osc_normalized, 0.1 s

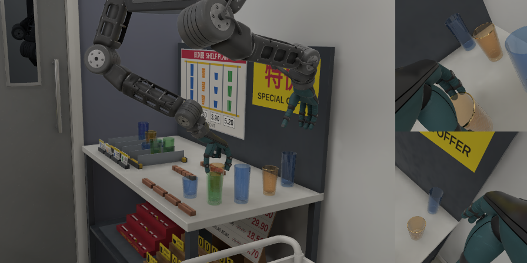R 194 -284 269, -13 21 -97, 99 -2 -14, 96, tips 15 -12 123, 21 106 124, 4 106 125, -13 107 122. L 164 -15 84, 0 0 -100, -94 33 0, 60, tips 15 -9 124, 24 -85 126, 7 -84 125, -10 -40 66. Base. Camera -1003 -910 519, 75 63 -20, 65 -76 1

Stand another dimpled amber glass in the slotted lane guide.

[0.000, 0.000, 0.000, 0.000, 0.000, 0.000, -1.00, 0.000, 0.000, 0.000, 0.000, 0.000, 0.000, 0.000, 0.000, 0.000, 0.000, 0.000, 0.000, 0.000, 0.000, 0.000, 0.000, 0.000, 0.000, -0.09, 0.000, -0.008, 0.000, 0.000, 0.010, 0.000, 0.000, 0.012, 0.000, 0.000, 0.000, 0.000, 0.000, 0.000, 0.000]
